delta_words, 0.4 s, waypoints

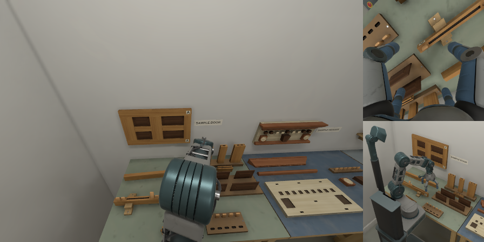R 85 625 399, -1 100 7, -21 -7 97, 139, tips 0 -79 158, 79 0 158, 0 79 158, -80 0 158. Base. Camera 785, 0 52 86, 100 0 0

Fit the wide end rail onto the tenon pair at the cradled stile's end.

R right 60 up 43 away 66 tipnear 3 ccw 13 tipright 1 close 32t500517500i481500500m500483500r517500500 B500500500
